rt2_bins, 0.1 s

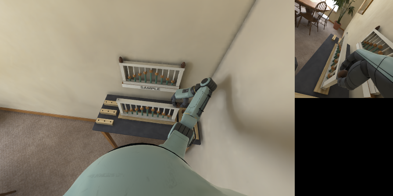R 567 -318 1062, 0 0 -100, 49 87 0, 25, tips 20 33 149, 31 77 150, 8 78 151, -14 49 80. Base. Head -9 53. Camera 104 -12 1803, 60 -10 -79, -16 -99 0

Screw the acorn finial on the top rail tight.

0 128 127 128 128 128 101 233 129 133 126 127 127 127 128 126 127 128 128 127 128 128 128 128 128
